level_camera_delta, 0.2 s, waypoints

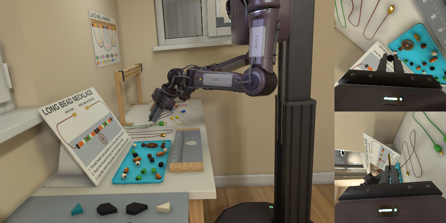R -11 256 1321, -81 27 -52, 8 93 36, 4. L -88 296 1103, -56 83 7, 47 38 -80, 17. Base. Camera 417, -2 24 97, 100 8 0

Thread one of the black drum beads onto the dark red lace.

R495494501515492519496 L508479529498517520493 B501500500
